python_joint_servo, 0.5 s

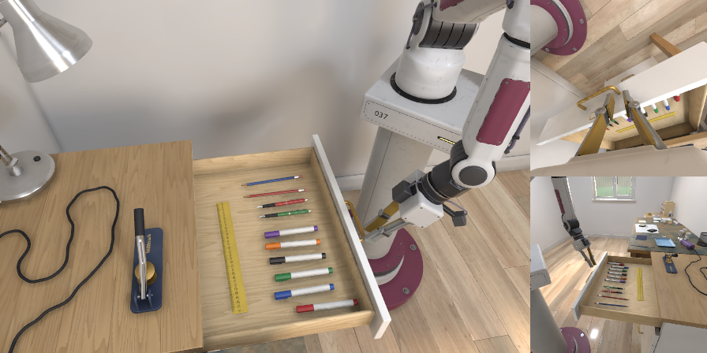R joints -29 46 129 103 -28 -10, 402 70 71, 19 -41 -89, 91 42 0, 20. Camera 971 168 804, -56 -39 -73, -58 81 1
arm.servo_j([-0.509, 0.809, 2.249, 1.806, -0.483, -0.183])
arm.gripper.move(0.020)

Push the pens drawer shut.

arm.servo_j([-0.279, 0.824, 2.154, 1.725, -0.445, -0.374])
